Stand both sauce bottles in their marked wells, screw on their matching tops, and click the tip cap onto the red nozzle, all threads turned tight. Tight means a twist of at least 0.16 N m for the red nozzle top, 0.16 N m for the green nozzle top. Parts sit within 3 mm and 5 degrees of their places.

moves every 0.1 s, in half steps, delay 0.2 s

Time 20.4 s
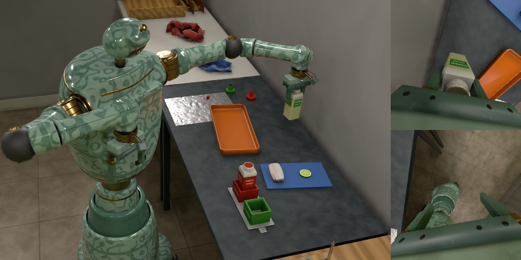C535 R455733527500600500437500422110e391684496 L615760678500600500409500459053e546707700

L498492389
L494494390498504500500
L490494388
L486494391500504500500
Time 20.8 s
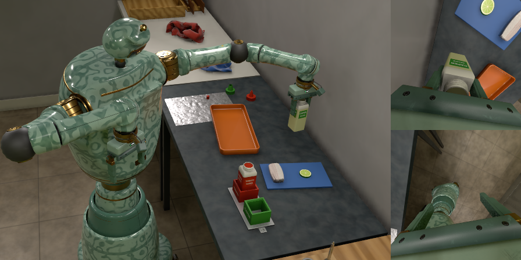C535 R455733527500600500437500422110e391684496 L615759657500600501408500460053e551706691

L482494391500504500500
L478496392
L475496394500502498500e510490434
L471496395500504498500e506490435
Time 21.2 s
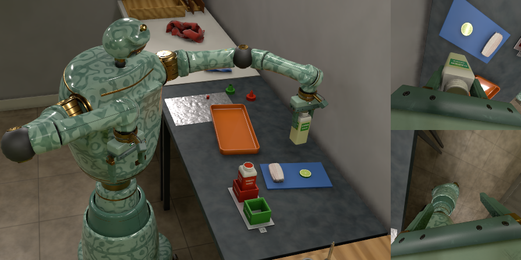C535 R455733527500600500437500422110e391684496 L613759634500600500407500463053e554705677

L466494393498504500500e502494433
L463496396498504500500e501496429
L461496396500504500500e495492426
L457496401500504500500
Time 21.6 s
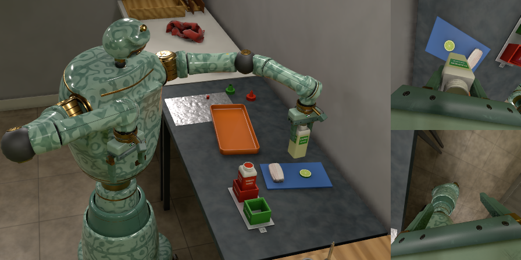C535 R455733527500600500437500422110e391684496 L607759611500600500406500465053e555704664

L453496399
L447496402498504500500
L444496404
L440496407500504500500
